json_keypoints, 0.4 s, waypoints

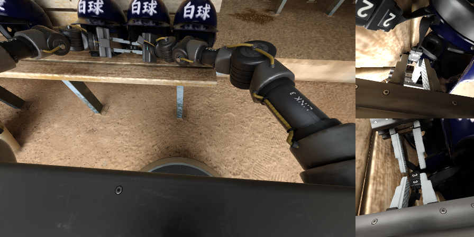R 711 249 45, 45 86 -25, 56 -6 82, 22. L 712 288 48, 42 -84 -35, 57 -6 82, 27. Head 4 59. Camera 118 5 394, 51 3 -86, 7 -100 0
{"right": {"points": [656.3, 145.8, 74.7, 698.7, 249.9, 27.9, 722.4, 247.4, 62.4]}, "left": {"points": [661.9, 388.7, 90.0, 725.2, 286.7, 67.0, 698.6, 289.5, 28.6]}, "head": [0.067, 1.029]}

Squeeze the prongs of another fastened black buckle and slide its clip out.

{"right": {"points": [656.3, 145.6, 74.8, 704.9, 249.1, 37.0, 716.2, 247.9, 53.5]}, "left": {"points": [672.7, 399.4, 83.6, 725.5, 290.3, 67.2, 698.8, 293.2, 28.9]}}
